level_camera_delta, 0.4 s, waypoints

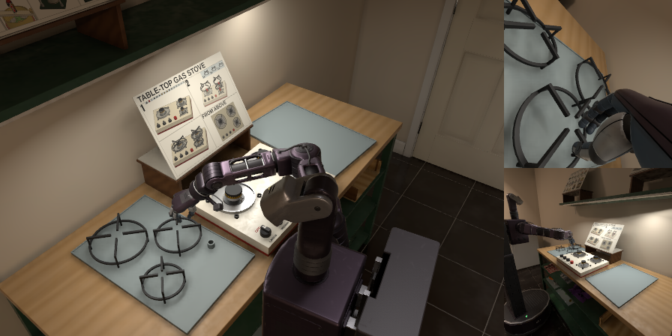R -212 973 943, -8 96 27, -95 0 -31, 18, tips 13 24 105, 20 55 106, 6 55 106, -9 34 55, -18 33 51. Base. Camera 1873, 0 64 77, 100 0 0

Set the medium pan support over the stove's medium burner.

R468504516505514502499t500500500m500500500r500500500l500500500 B500500500
